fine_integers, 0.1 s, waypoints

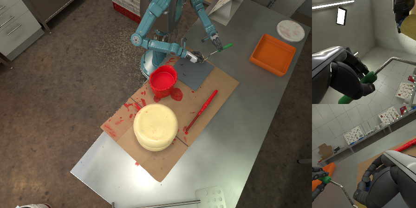R 419 -324 112, 67 66 -34, 71 -71 2, 3, tips 20 35 105, 18 59 107, 7 45 63. L 523 -234 137, 70 -66 -26, 15 50 -85, 16, tips 16 -30 124, 22 -60 125, 4 -61 125. Base. Camera 336 -1196 1160, -9 35 -93, 94 35 4
41871,-32416,11233,-20954,-8792,-14795,270,1974,3455,10470,1825,5920,10725,677,4530,6286,52344,-23419,13651,-3330,20125,-12365,1585,1572,-2950,12390,2166,-6005,12530,436,-6065,12497,0,0,0

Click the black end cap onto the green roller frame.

41654,-32483,11234,-20934,-8761,-14758,0,2074,4555,9970,2050,4663,10031,681,4445,6284,52358,-23434,13595,-3391,20090,-12347,179,1755,-5032,11693,2064,-4740,12085,419,-5240,12158,-5,0,4
